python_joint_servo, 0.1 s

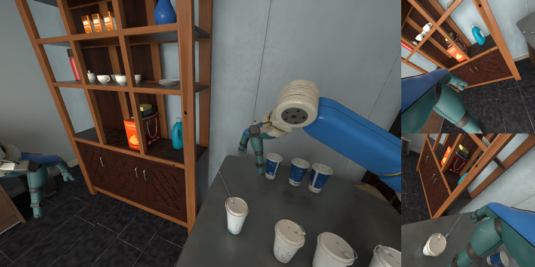R joints 58 76 -20 124 77 -99 54, 499 -243 399, 0 0 -100, 100 0 0, 96, tips 15 -12 123, 21 106 124, 4 106 125. L joints 41 75 -6 125 73 -98 46, 498 289 368, 0 0 -100, -100 0 0, 96, tips 15 12 123, 21 -106 124, 4 -106 125. Torso joints 594. Base. Camera 143 -17 659, 90 -17 -40, -19 -98 0
right.servo_j([1.012, 1.329, -0.353, 2.169, 1.341, -1.719, 0.947])
right.gripper.move(0.096)
right.move_thumb(0.015, -0.012, 0.123)
right.move_index(0.021, 0.106, 0.124)
right.move_middle(0.004, 0.106, 0.125)
left.servo_j([0.712, 1.307, -0.103, 2.175, 1.270, -1.705, 0.803])
left.gripper.move(0.096)
left.move_thumb(0.015, 0.012, 0.123)
left.move_index(0.021, -0.106, 0.124)
left.move_middle(0.004, -0.106, 0.125)
torso.move(0.594)
base.move(0.000, 0.000, 0.000)

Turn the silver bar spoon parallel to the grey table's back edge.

right.servo_j([1.009, 1.331, -0.351, 2.170, 1.341, -1.716, 0.947])
left.servo_j([0.716, 1.306, -0.108, 2.174, 1.270, -1.708, 0.804])
base.move(-0.003, -0.026, 0.120)
